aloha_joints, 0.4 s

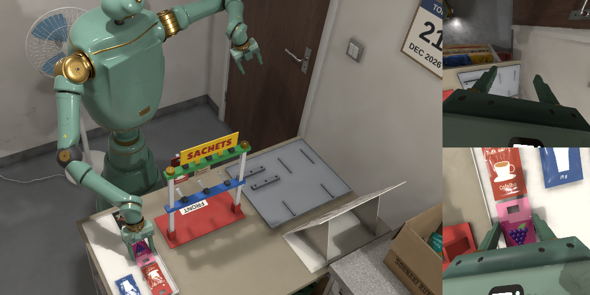R joints 37 37 -45 63 56 -68 -123, 541 -394 20, 34 -12 -93, -33 -94 0, 66. L joints 126 76 -114 127 120 -125 61, 380 416 386, 21 37 -90, 45 78 43, 77. Torso joints 453. Base. Camera 1314 -998 1543, -43 57 -70, 76 65 7
[2.198, 1.332, -1.993, 2.220, 2.102, -2.174, 1.058, 0.70, 0.640, 0.646, -0.786, 1.099, 0.976, -1.180, -2.144, 0.60, 0.453, 0.000, 0.000, 0.000]

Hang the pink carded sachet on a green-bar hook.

[2.198, 1.332, -1.993, 2.220, 2.102, -2.174, 1.058, 0.70, 0.641, 0.677, -0.777, 1.170, 1.003, -1.241, -2.106, 0.57, 0.453, 0.000, 0.000, 0.000]
